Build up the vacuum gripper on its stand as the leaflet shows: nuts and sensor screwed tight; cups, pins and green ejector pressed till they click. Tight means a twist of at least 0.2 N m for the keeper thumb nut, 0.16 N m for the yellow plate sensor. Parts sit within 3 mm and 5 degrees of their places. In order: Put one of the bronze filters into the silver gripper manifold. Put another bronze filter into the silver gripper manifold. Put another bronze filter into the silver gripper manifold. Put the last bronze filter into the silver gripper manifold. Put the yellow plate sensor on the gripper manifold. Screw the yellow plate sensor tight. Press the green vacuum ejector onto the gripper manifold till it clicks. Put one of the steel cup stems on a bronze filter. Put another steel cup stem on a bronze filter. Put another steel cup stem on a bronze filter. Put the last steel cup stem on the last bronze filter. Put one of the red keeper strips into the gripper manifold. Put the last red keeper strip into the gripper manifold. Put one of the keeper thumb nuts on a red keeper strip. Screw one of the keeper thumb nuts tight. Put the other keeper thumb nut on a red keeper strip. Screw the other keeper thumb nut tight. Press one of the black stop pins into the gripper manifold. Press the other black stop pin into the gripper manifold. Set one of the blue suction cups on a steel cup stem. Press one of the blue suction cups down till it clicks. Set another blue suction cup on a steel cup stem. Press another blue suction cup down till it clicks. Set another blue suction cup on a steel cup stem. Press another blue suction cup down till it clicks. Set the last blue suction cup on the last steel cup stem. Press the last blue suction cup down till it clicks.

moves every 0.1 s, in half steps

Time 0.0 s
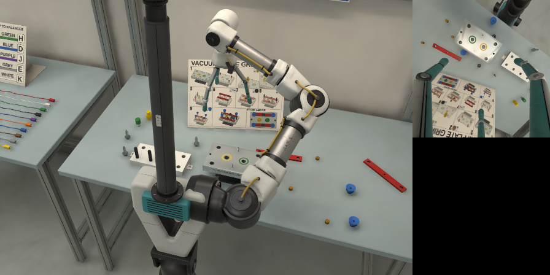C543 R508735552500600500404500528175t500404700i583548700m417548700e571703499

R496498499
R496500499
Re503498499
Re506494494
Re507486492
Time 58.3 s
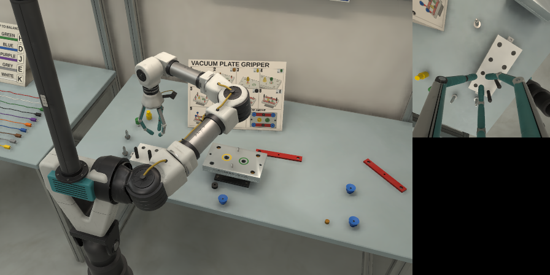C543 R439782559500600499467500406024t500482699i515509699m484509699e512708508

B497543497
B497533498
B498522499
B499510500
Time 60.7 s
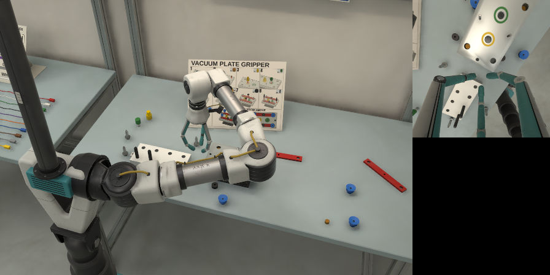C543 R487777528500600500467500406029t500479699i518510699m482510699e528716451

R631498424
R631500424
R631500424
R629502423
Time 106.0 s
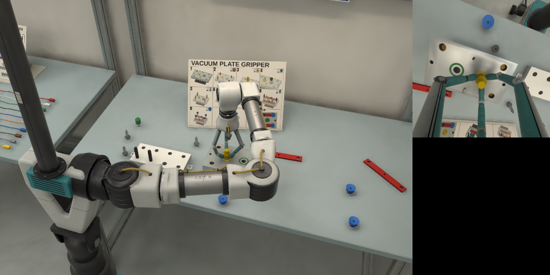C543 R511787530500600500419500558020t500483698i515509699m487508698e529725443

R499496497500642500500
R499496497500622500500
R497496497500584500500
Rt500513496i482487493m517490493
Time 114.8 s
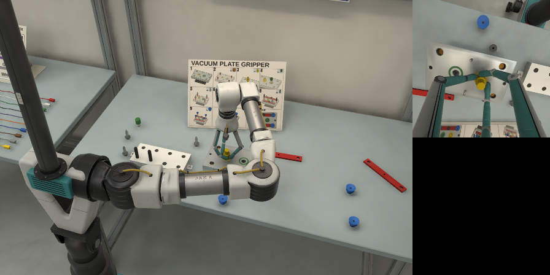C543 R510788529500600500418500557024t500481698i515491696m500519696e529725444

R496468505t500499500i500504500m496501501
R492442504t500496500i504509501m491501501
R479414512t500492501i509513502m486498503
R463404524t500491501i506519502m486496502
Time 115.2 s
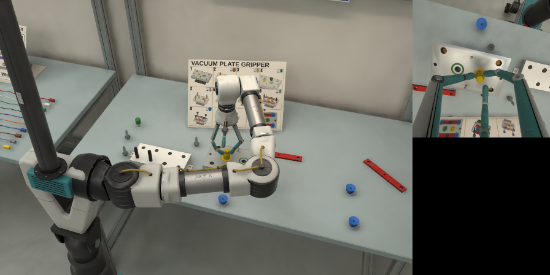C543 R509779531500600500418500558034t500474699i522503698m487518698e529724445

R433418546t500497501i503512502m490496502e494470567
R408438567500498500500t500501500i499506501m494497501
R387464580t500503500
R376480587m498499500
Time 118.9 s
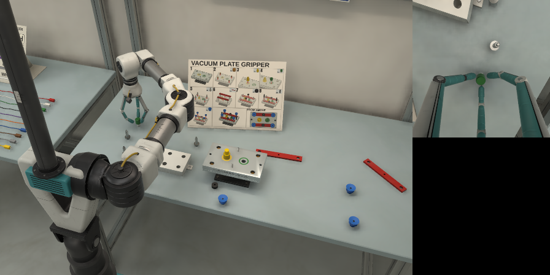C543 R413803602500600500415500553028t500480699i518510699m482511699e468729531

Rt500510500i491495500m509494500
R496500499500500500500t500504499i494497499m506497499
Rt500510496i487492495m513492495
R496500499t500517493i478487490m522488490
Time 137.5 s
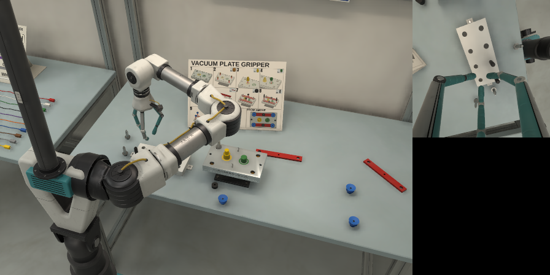C543 R431781553499600501410500456030t500479699i518511699m481511699e506718503

R365532516500448500500
R365534516500448500500
R371538516500450500500
R393542513500458500500
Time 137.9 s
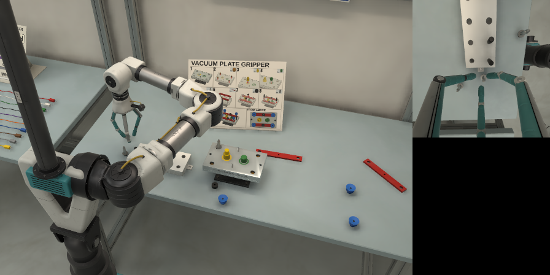C543 R411787556500600500426500433030t500479699i518511699m481511699e492720517

R422546509502470501500
R453536504502482501500
R477522501502490501500
hold
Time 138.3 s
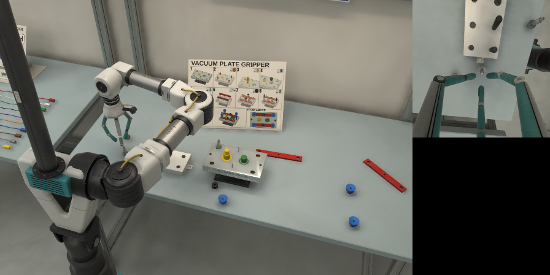C543 R403792557500600500433500425030t500479699i518511699m481511699e485723523

R494502498
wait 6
R499500497
hold
hold
hold
R506502495499500497500
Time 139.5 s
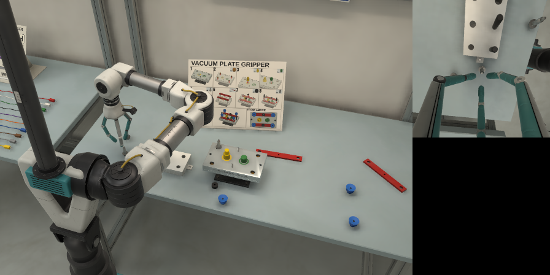C543 R403793557499600501434500425030t500479699i518511699m481511699e485724523

R513508492
R515530492
R510550495
R503568497
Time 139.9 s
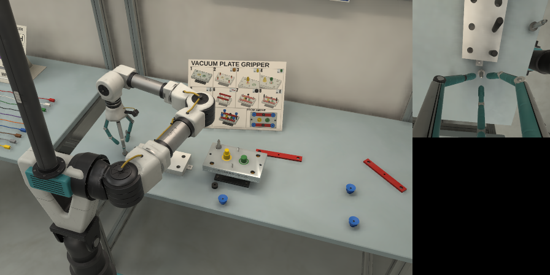C543 R405796556500600500434500425030t500479699i518511699m481511699e486726522

R501570498t500502500i498499500m501499500
R499552497t500504500i496498500m503498500
R498530499500498500500i496498500
R496512499500500500500t500504500i496498500m503498500
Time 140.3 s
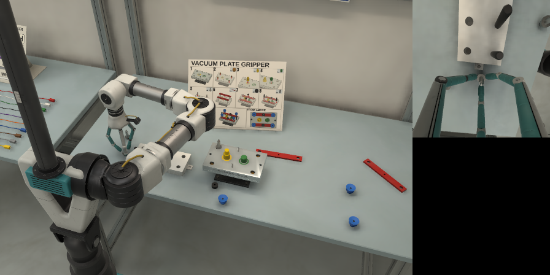C543 R405805556500600500434500425023t500482699i515509699m484509699e487731522

Rt500504500i496498500m503498500
Rt500504500i496498500m503498500
R498498499t500504500i496498500m503498500
Rt500504500i496497500m503498500
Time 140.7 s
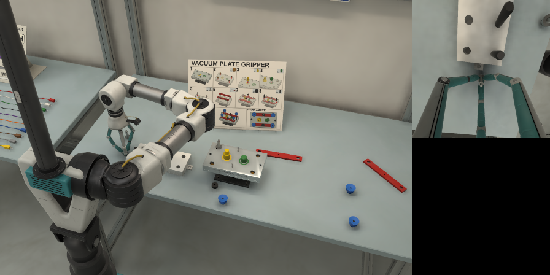C543 R405806556500600500434500425013t500487699i510506699m487507699e486731522

Rt500504500i496497500m503498500
Rt500504500i500499500m503499500
Rt500501500i499499499m501500500
R499494497t500505498i492495496m507496497
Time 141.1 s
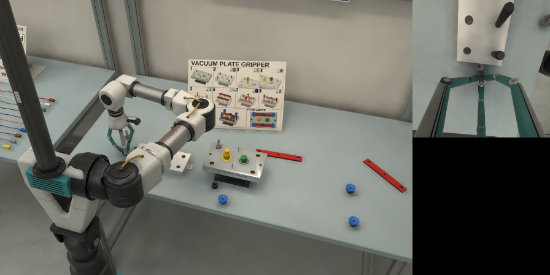C543 R405806556500600500434500425010t500490700i510506700m489506699e486731522

R499472497t500508496i485492494m512493495
R503444497i487493495
R518410491
R537388482
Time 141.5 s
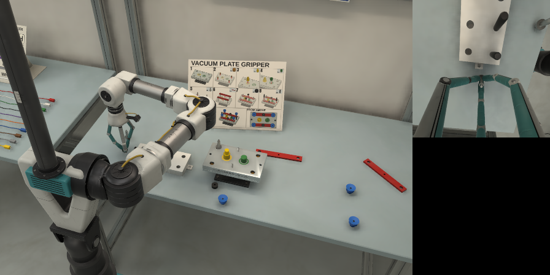C543 R406802556500600500434500425007t500491698i508505699m490505699e487728521

R563380474
R584388466
R603402459e583452421
R615416454
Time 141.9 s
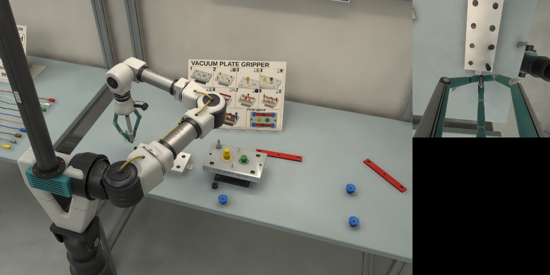C543 R418783552500600500434500425007t500491698i508505699m490505699e497719513

R624430451
R629442448
R634454448
R636464446
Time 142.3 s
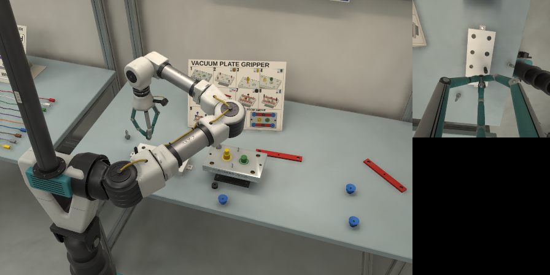C543 R438773544500600500434500425007t500491698i508505699m490505699e511716497

R637472444
R639478445
R639486445
R639492445
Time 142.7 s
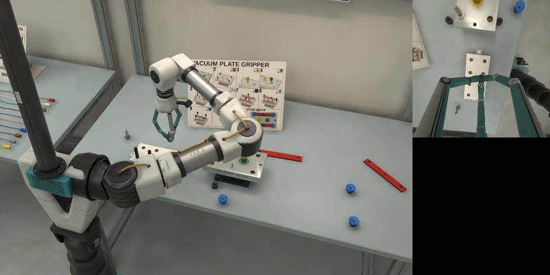C543 R460770536500600500434500425007t500491698i508505699m490505699e522718477

R639500445e542516358
R639508445e534518360
R636518446e524516365
R629530448e516524377
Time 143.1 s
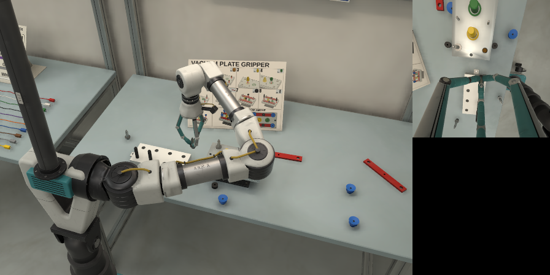C543 R482771528500600500434500425007t500491698i508505699m490505699e528720456

R601544458e509520398
R568552471e505522430
R534542485
R514526494
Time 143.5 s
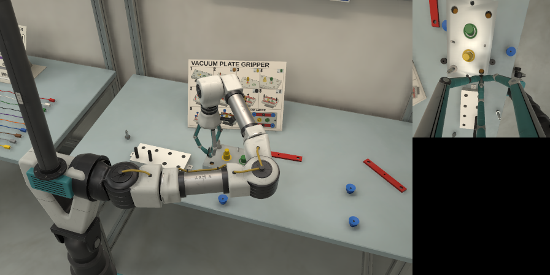C543 R495778523500600500434500425007t500491698i508505699m490505699e529723443

Rt500507498i488494496m513494495
hold
hold
R496498499
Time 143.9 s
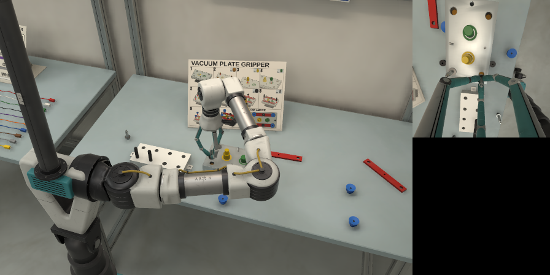C543 R496780523500600500434500425007t500491698i508505699m490505699e529724443

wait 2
R499504497497500501500
R501512498497500503500
R501520498494500505500
R500522500
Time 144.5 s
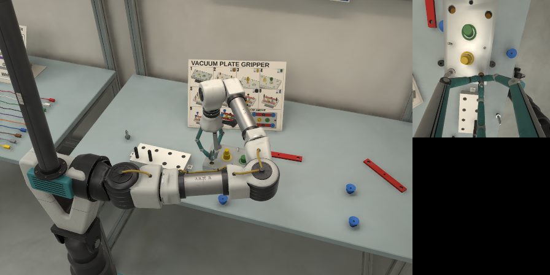C543 R496781522499600498434498425007t500491698i508505699m490505699e529724443

R498524499
R496524499
R497524497
R497522497
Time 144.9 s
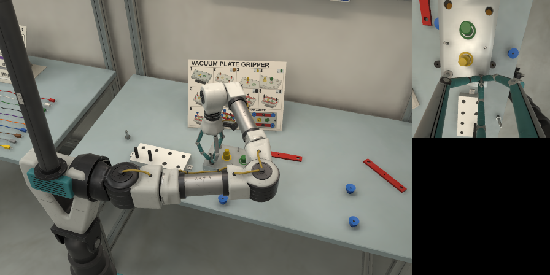C543 R496785522498600497434496425007t500491698i508505699m490505699e529725443

hold
R498508499
R498502499
Rt500508497i486494494m514493494
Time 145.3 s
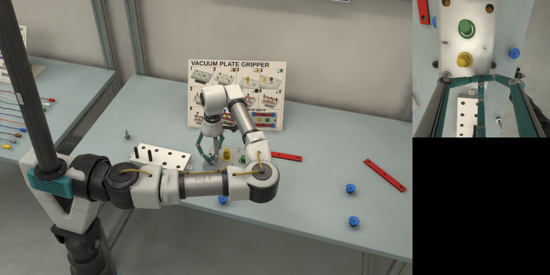C543 R496787522498600497434497425007t500491698i508505699m490505698e529726442

Rt500509497i484493493m516492493
Rt500511497i482491493m518491493
Rt500508498i487493495m513494495
Rt500502499i496498498m504498498
R498502499500498500500t500499500i501500500m499500500
R498502499500500500500t500498500i501501500m499500500
R496496499t500498500i501501500m499501500
R496472499500502500500t500498500i502501500m498501500
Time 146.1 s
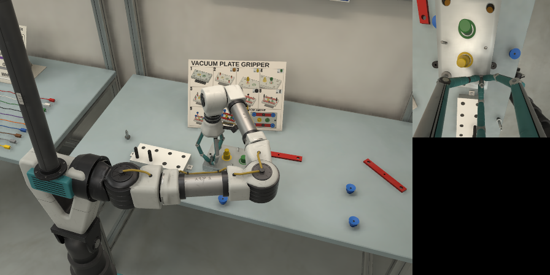C543 R497788522498600497434496425011t500489699i510506699m488506699e529726442

R494446500t500495500i506503500m496503500
R478424510t500495500
R457418524500498500500t500496501m499501501
R425432546t500495501i504502501m497502501
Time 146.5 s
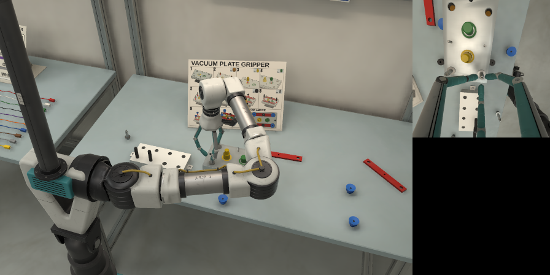C543 R495780523498600497433496425021t500484699i515509699m485509699e529724446

R399456563500496500500i503502500
R380478574501496498500t500497500e482480616
R373494578503494499500
R371502577t500499500
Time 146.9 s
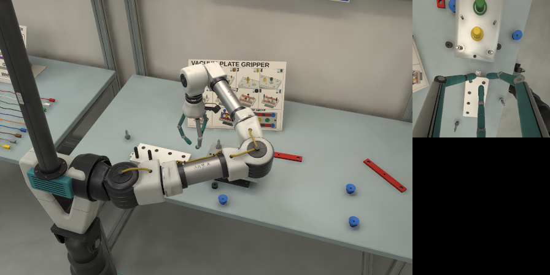C543 R478774534499600497435497424029t500479699i518511699m482510700e526721464

R371508577502494501500
R371512577502494501500
R370514579
R370516579503494499500
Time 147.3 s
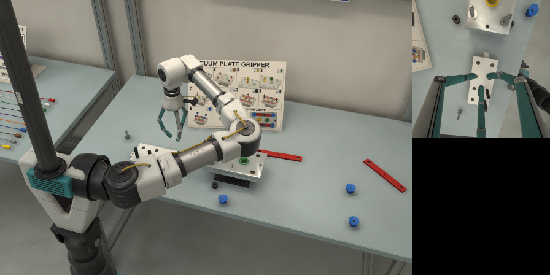C543 R459776546499600498438497422029t500479699i518511699m482510700e519720485

R370518579
R371522577503494499500e423498610
R372522575
R372524575504494501500
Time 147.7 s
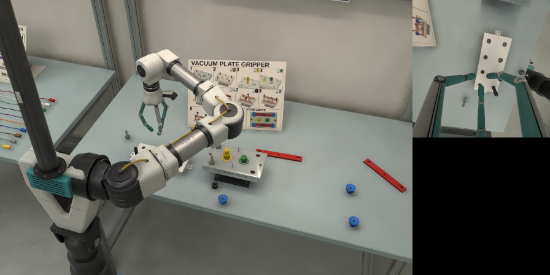C543 R440779559500600498440498420029t500479699i518511699m482510700e506719504

R372526575
R373530578503494499500
R373530578503494499500
R375534576
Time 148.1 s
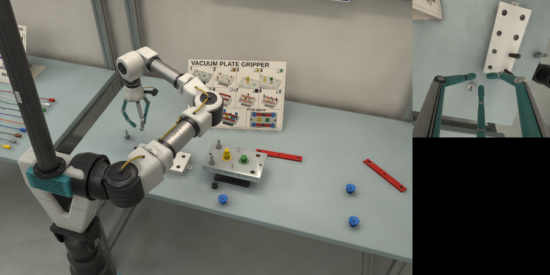C543 R420783571500600498442499418029t500479699i518511699m482510700e490720519

R379538571504496499500
R402544557504496501500
R429544540
R459534523
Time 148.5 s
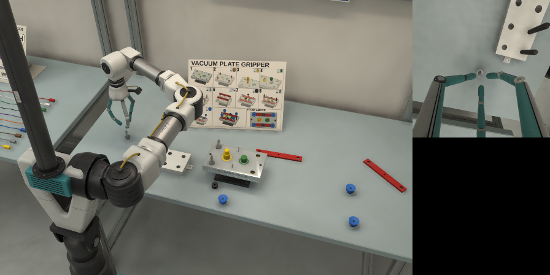C543 R404790581500600499444499417029t500479699i518511699m482510700e475723528

R480520510
R491508503
hold
hold
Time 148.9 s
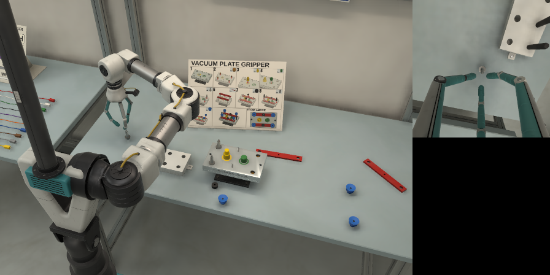C543 R402793582500600500444500417029t500479699i518511699m482510700e473724529

hold
hold
R508502494501500498500
R515510492
R515530492
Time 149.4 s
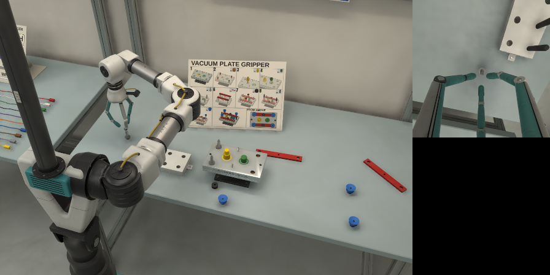C543 R403794582500600500444500417029t500479699i518511699m482510700e474725529

R508550494
R501566496
R499570497500498500500t500503500i498499500m503498500
R499554497t500505500i496498500m505497500
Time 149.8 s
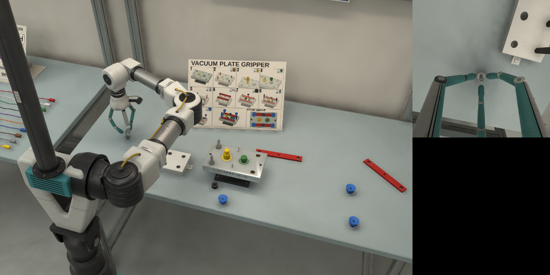C543 R404803581500600500444500417026t500481699i517510699m484509700e475729528

R498530499500496500500t500505500i496498500
R496510499500498500500t500505500i496498500m505497500
R496502499501500498500t500505500i496498500m505497500
Rt500505500i497498500m505497500
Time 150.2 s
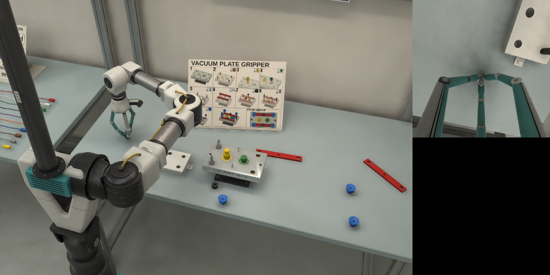C543 R404806581500600500445500416014t500487699i513508699m489506700e475731528

Rt500505500i497497500m505497500
R499498497500502500500t500505500i497497500m505497500
Rt500501500i499499500m502499499
Rt500506497i493496497m508495496
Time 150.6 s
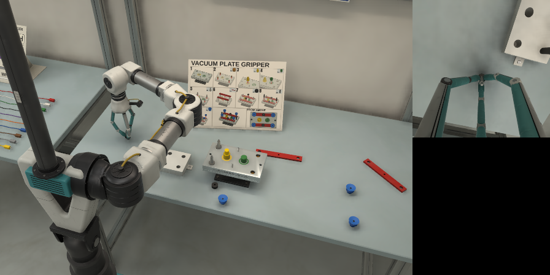C543 R404806581501600500444500417009t500489700i511506700m492505700e475731528

Rt500511495i486492494m515492493
R498494499t500514494i482490492m518490491
R503474497
R515452492m517490492
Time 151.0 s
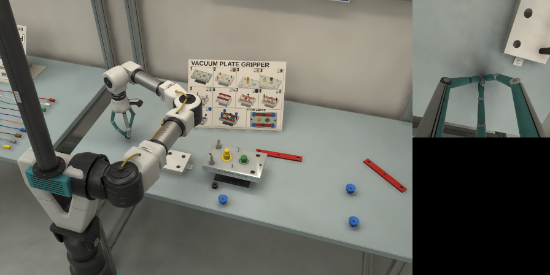C543 R404805581500600500444500417006t500492698i510506699m493504699e475731528

R543432482t500512496
R574422471
R600422462
R615428454
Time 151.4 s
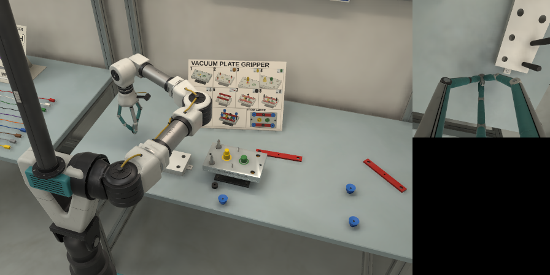C543 R416794577500600501444501417006t500491699i510506699m493504699e484726524

R622436452
R627440450
R629448450
R629450450
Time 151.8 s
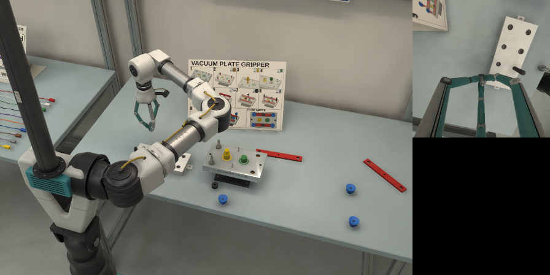C543 R436785570500600501444501417006t500491699i510506699m493504699e499722512

R629454448m517492493e582480406
R631456449
R632458447
R631460449
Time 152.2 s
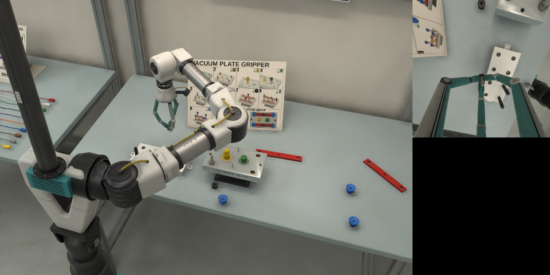C543 R456778563500600501444501417006t500492699i510506699m493504699e511719497

R631464449
R634466448t500507498i487492495m512494496
R634468448m512494495
R634468448
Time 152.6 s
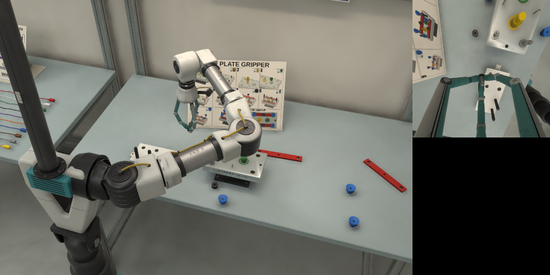C543 R475774556500600500444500417007t500491699i510506699m493504700e520719481

R634472448i487493494m513495495
R634474448e531496403
R636478446e526500412
R636480446e521500414
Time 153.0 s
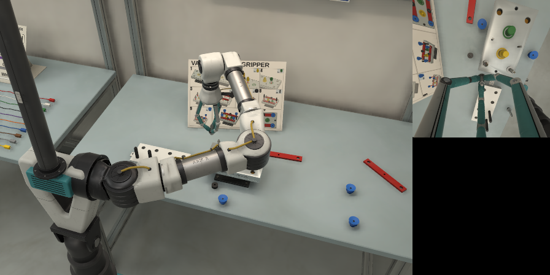C543 R499770547500600500444500417007t500491699i510506699m493504699e525718467

R636486446
R636488448
R634494446
R634504446
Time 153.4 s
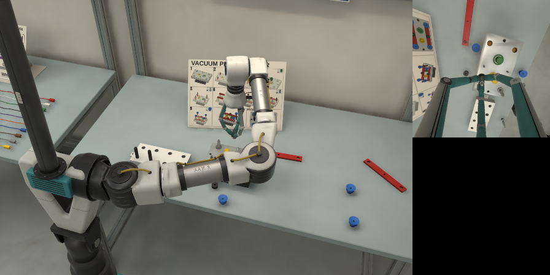C543 R520769539500600500444500417007t500491699i510506699m493504699e528719455

R632518447
R622534450
R592548462
R558556476
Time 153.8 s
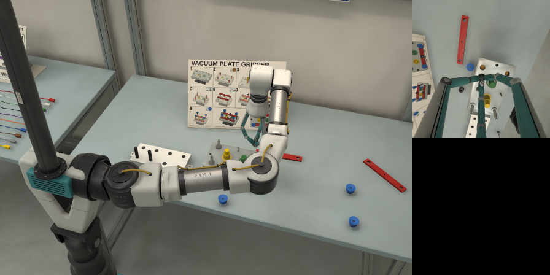C543 R539775532500600500444500417007t500491699i510506699m493504699e529722447

R527546488
R510528495
hold
hold
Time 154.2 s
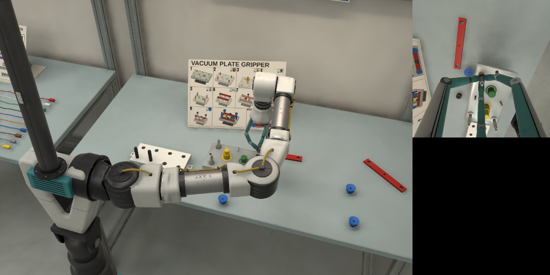C543 R541780532500600500444500417007t500491699i510506699m493504699e529724444

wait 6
R496494499
hold
hold
R496502501499500502500
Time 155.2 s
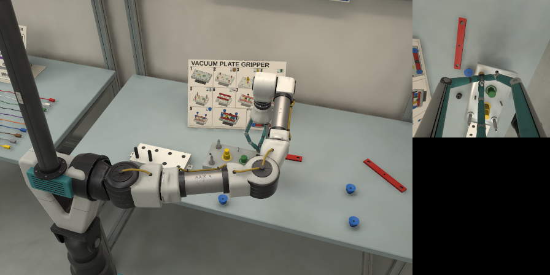C543 R541780532500600500444500417007t500491699i510506699m493504699e529723444

R495510503497500503500
R495516503
R497518501
R498520499499500502500
